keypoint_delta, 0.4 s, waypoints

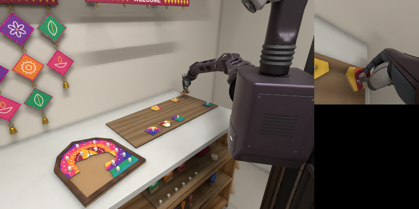R 184 432 1216, -1 100 4, -31 -4 95, 3, tips 13 28 104, 13 51 105, 6 37 61, -8 34 54, -18 33 48. Base. Camera 1255, -1 40 91, 100 3 0

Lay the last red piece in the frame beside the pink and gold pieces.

R418500382500500505495501493t500502499i500498500m500500500r500500500l500500500 B500500500
